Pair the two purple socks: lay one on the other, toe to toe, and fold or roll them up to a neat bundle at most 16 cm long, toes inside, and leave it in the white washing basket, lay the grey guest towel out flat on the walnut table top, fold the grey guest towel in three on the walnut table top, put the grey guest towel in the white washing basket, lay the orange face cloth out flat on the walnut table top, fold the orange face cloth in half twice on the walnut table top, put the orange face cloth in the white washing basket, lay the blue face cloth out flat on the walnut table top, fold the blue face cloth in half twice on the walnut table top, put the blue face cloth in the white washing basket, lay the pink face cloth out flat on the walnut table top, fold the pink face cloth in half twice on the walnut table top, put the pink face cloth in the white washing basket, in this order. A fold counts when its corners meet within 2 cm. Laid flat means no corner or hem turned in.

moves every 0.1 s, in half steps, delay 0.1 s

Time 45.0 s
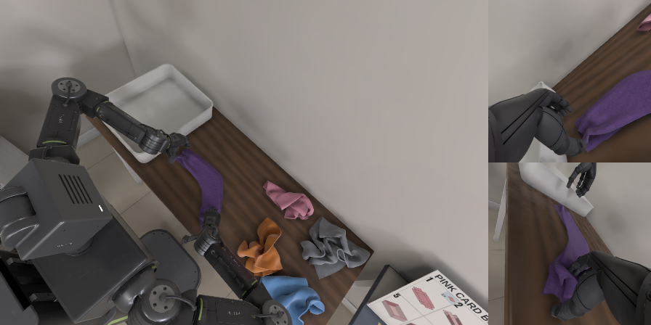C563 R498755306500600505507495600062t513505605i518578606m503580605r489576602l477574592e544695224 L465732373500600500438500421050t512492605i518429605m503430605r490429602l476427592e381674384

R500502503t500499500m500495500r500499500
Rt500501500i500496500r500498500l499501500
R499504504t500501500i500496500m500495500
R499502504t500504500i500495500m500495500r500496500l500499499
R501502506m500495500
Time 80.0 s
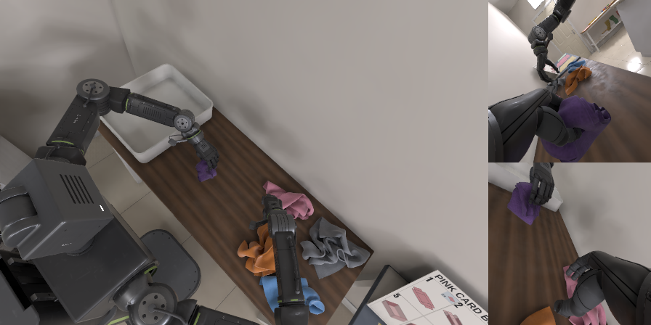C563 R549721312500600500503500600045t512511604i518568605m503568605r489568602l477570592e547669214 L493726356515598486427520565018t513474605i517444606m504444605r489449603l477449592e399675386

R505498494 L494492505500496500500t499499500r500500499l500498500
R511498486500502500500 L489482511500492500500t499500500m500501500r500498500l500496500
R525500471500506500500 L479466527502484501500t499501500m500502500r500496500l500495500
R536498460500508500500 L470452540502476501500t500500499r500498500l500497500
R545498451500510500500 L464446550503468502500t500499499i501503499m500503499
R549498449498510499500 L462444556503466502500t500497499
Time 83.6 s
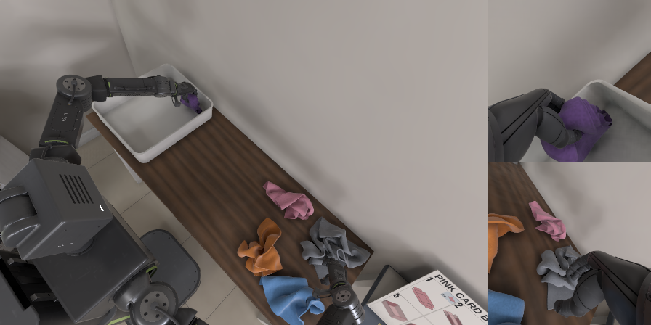C563 R605733260500600500533500594045t512511604i518568605m503568605r489568602l477570592e539670197 L468738445514598515431521431017t512477605i518447605m504447605r489452602l477452592e386673385

R516522492 L487540487501500498500t501496500
R514520495 L482536484502500497500
R512520497 L480532480
R510518497 L480530480502500497500
R510516497 L481528483
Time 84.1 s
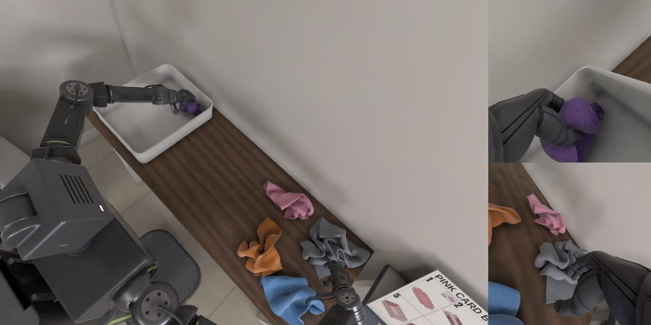C563 R608737258499600500534500594045t512511604i518568605m503568605r489568602l477570592e541672200 L465746442516598516431522431017t512476605i518447605m504447605r489452602l477452592e383678384

R508514499 L483526482
R506514499 L482522484501500498500
R504512501 L482518484
R502508501 L485514486
R500504500 L489510489
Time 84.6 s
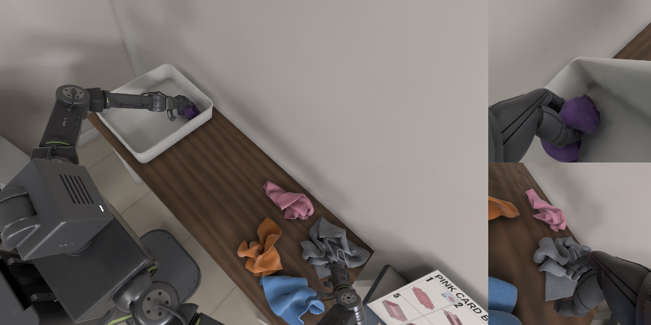C563 R610741259499600500534500594045t512511604i518568605m503568605r489568602l477570592e542673203 L462751438517597517432524431017t512477605i518447605m504447605r489452602l477452592e379681382

hold
R498500499
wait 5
Lt500497499
L496502499t500498499i499501500m499500500r500498500l499496500
L494502498499500502500t500500499i500498500m500497500r500493500l500494500
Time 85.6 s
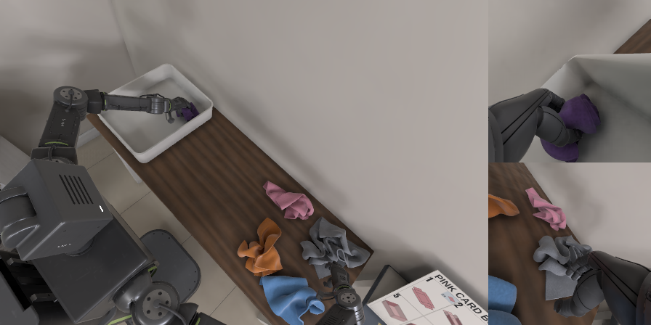C563 R610742258500600500534500594045t512511604i518568605m503568605r489568602l477570592e543674203 L461751438517597517432524431018t513477605i518446605m503447605r489451602l477451592e378682382

Li500498500m500498500r501493500l500494500
L495500496498500503500t500504500i500495500m500495500r501490500l500491500
L495500496t500502500i500497500m500497500r501493500l500494500
L494500495496500502500t500506500i500493500m500493500r500491499l500492500
L494500495496500502500t500502500i500497500m500496500r500497500l500497500
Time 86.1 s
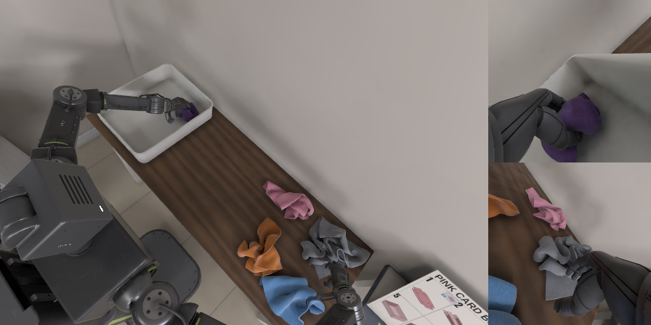C563 R610742258500600500534500594045t512511604i518568605m503568605r489568602l477570592e543674203 L460752437515598516431522431028t512481605i518440606m503440605r490439602l477440592e378681382

L495498496498500503500t500505500i499493499m500492500r500496500l500494500
L495498496498500503500t500502500i499496499m500496500r500500501l500497500
L495496496498500503500t500505500i499492499m500493500r500496500l500494500
L495496496496500502500t500503500i500495500m500499500r500498500l500497500
L495496496496500502500t500506500i500492500m500497500r500494500l500494500
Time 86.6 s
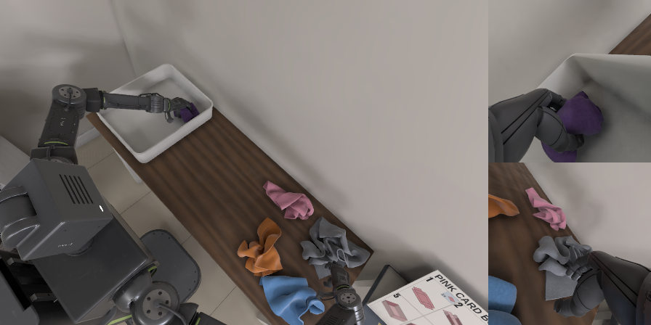C563 R610741259500600500534500594045t512511604i518568605m503568605r489568602l477570592e543674203 L459751436513598514431519430042t512486605i517432605m503432605r490434602l477433592e378679382

L498498496496500502500t500503500i501498501m500499500r500497500l500497500
L498496496498500503500t500506500i501498501m500495500r500494500l500494499
L498496496498500503500t500503500i500501500m500498500r500497500l500498499
L495496496498500503500t500507500i500497500m500494500r500494500l500495499
L495496496498500503500t500503500i500498500m500497500r500497500l501499500
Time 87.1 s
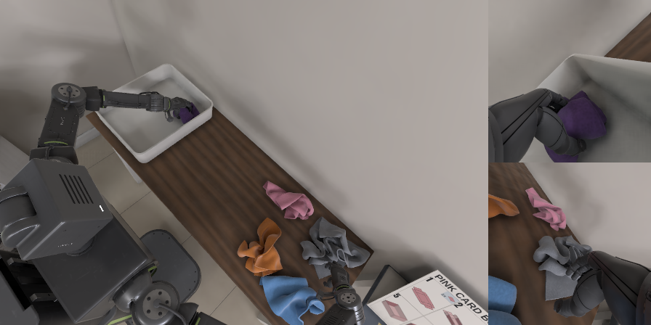C563 R610741259500600500534500594045t512511604i518568605m503568605r489568602l477570592e543674203 L459751435511599511430516430052t512493605i518428605m503428605r490428602l477426591e378678383

L497494498498500503500t500506500i500494500m500494500r500494500l501497499
L497492498498500503500t501503500i500497500m500497500r500497500l500497499e509486505
L497492498495500504500t501506500i500495500m500495500r500495500l499495498e509486505
L497490498495500504500l499496498
L497486498496500505500t500505500i500496500m500495500r500496500l500496498
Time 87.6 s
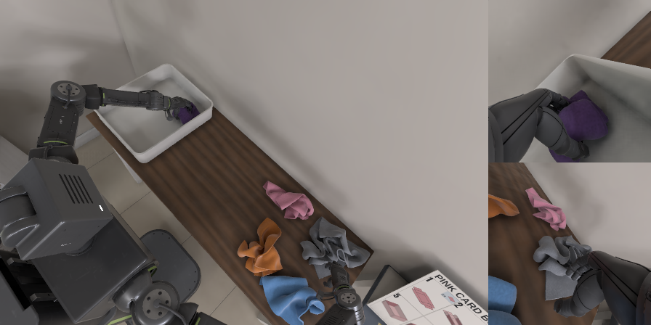C563 R610742258500600500534500594045t512511604i518568605m503568605r489568602l477570592e543673203 L459750435509599509430512430067t513501605i518421605m503421605r490420602l477421590e378676383

L497476498496500505500i500497500r500497500
L497462498495500506500t500503500i500497500m500497500r500497500l500495498
L497446498492500507500i500498500m500498500r500497500
L500434497492500507500
L499428494494500505500
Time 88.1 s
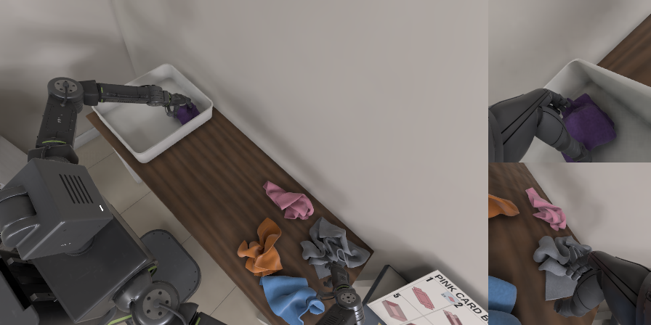C563 R610741259500600500534500594045t512511604i518568605m503568605r489568602l477570592e543673203 L458741435504600504430506429078t513506605i518415605m503416605r490415603l477416588e377672383

L499428489494504505500
L496428482496508505500
L492430474496514505500
Re500502503 L492434468498516503500e478474493
L492446471496516502500
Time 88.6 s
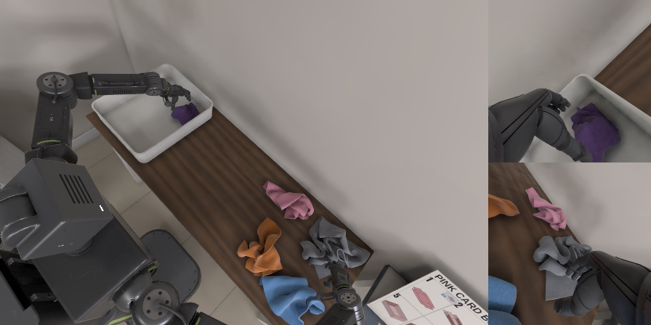C563 R610741259500600500534500594045t512511604i518568605m503568605r489568602l477570592e543674203 L457725430500600501425501434078t513506605i518415605m503416605r490415602l477416588e373666382

L494462478497512500500
L497480488
L498492496500504500500
L498496499
hold
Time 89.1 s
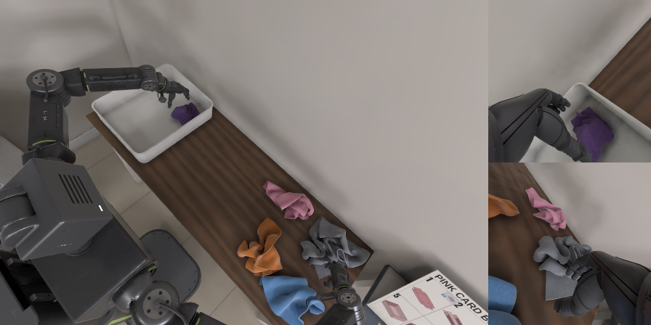C563 R610741259500600500534500594045t512511604i518568605m503568605r489568602l477570592e542674203 L457720428500600500421500438078t513506605i518415605m503416605r490415602l477416588e371664382

hold
R498506499501504498500i500499500m500499500r500499500
R498514499502508497500t501502500i500497500m500497500r500497500l500498500
R499528502504514498500t501505500i499498500m500499500
R499538502507518498500t500502500i500498500m500498500
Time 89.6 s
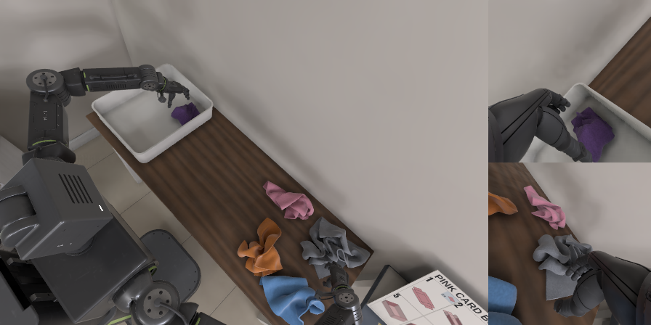C563 R610745259501600502539498592040t513514605i518566605m503567605r489566602l476568592e542674203 L457720428500600500421500439078t513506605i518415605m503416605r490415602l477416588e371664382

R499542502504516498500t500503500i500498500l500499500
R499540502504512498500t500499500i500499500m500498500
R499534502t500499500
R497530500t500499500
R498524499497500500500
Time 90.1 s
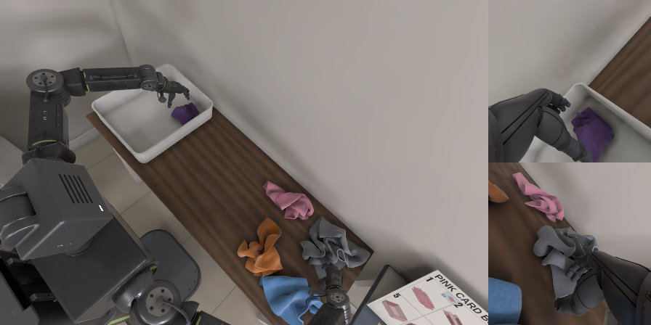C563 R610753259501600504545496589038t513514605i518565605m503565605r489566602l476567592e542678204 L457720428500600500421500439078t513506605i518415605m503416605r490415602l477416588e371664382

R498518499
R498510499
R498506499497500500500
R498506499 L498500499
hold
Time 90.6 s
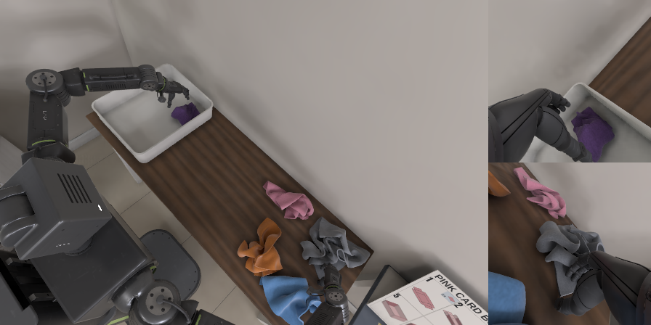C563 R610755259501600502545497589038t513514605i518564605m503564605r489566602l476567592e543679206 L457720428500600500421500439078t513506605i518415605m503416605r490415602l477416588e371664382

Rm501501500
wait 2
Rt500503500i500499500m500500501r500495500l500495500
R499506502t500508499i500496499m500499500r500494500l500494500
R500504503t500505500i500495500m500496500r500496500l500496500
R502504507500500500500t500504500m500496500r500496500l501496500
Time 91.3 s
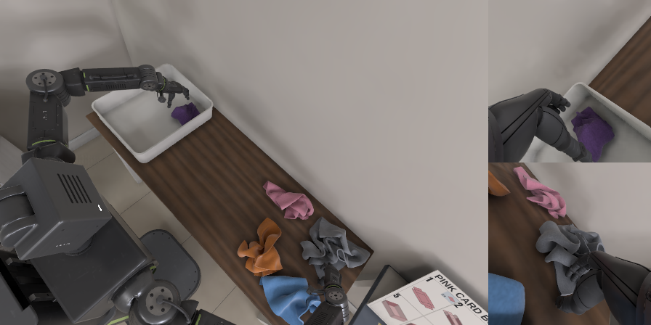C563 R610755260501600502545497589031t513519604i518563605m504562604r489560602l476562592e543679206 L457720428500600500421500439078t513506605i518415605m503416605r490415602l477416588e371664382

R502504507t500503501i500496501m500496501r500496500l501496500e506498512
R502504507t500504500i500496500m500496501r500494500l500495500
R502504507t500505500i500495500m500496501l500495500
R502504507500500500500t500505499i500495500m500496500r500495500l500495500
R501504506t500504500i500496500m500496500l500496500
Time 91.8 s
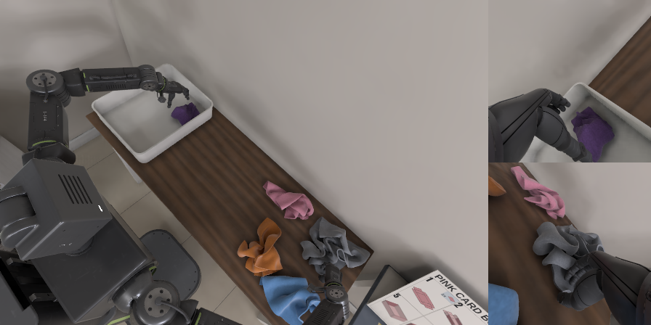C563 R611755262502600503546497589018t513525604i518555605m504554605r489553602l477555592e544679208 L457720428500600500421500439078t513506605i518415605m503416605r490415602l477416588e371665382

R502504504t500504500i500496500m500496500r500495500l500496500
R502504504500498500500t500504500i500496500m500497501l500497500
R500504503t500505500m500496501r500496500l500497500
R500504503i500496501m500496501
R500504503t500504499i500499500m499500500r500497500l500496500
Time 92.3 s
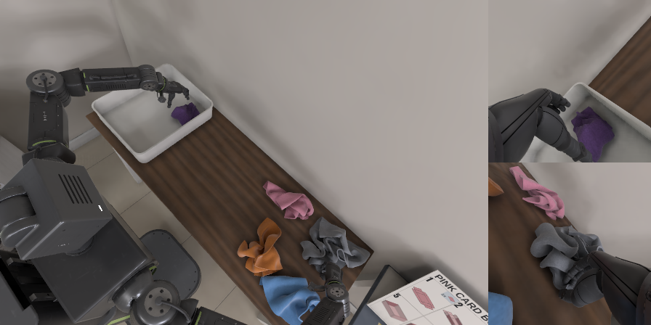C563 R612755263502600503545496589006t513529605i518548606m503548605r489547602l477549592e544679209 L457720428500600500421500439078t513506605i518415605m503416605r490415602l477416588e371665382

Rt501511497i500495499m500498499r500496500l500495500
Rt502517494i500493497m500496498r500496500
R500504500i499493497
hold
hold
hold
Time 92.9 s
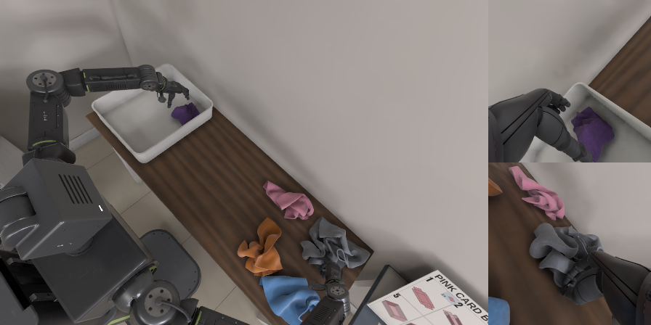C563 R612755263502600503545496589001t513533604i517547604m503547604r489543603l477545592e544679209 L457720428500600500421500439078t513506605i518415605m503416605r490415602l477416588e371665382

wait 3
R498500499
R498498499
R500490497
R500482497i500493498
R498474499
R497468500
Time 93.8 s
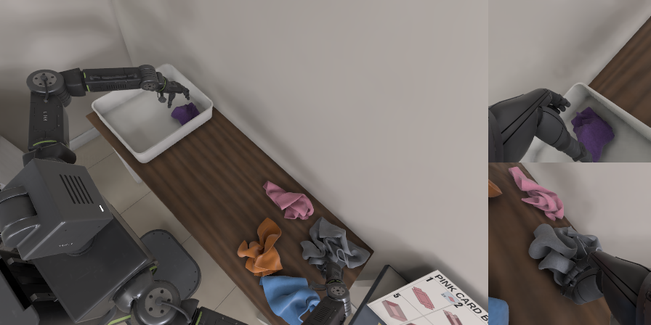C563 R612753263502600503545496589000t513534604i517547605m503546604r489543603l477545592e544678208 L457720428500600500421500439078t513506605i518415605m503416605r490415602l477416588e371665382

R497462500l500499500
R497458500503500500500
R497454500
R498450503504500498500
R497444508507500498500
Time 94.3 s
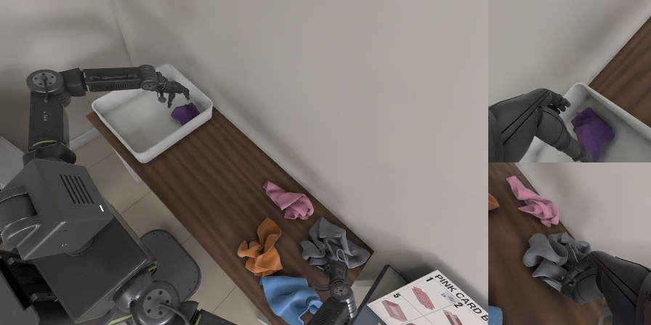C563 R612743264502600504545495589000t513534604i517547605m503546604r489543603l476544592e543674205 L457720428500600500421500439078t513506605i518415605m503416605r490415602l477416588e371665382

R495440509508500496500
R497436510509500495500
R497438510509500495500
R497448510508500496500
R497462508507500498500
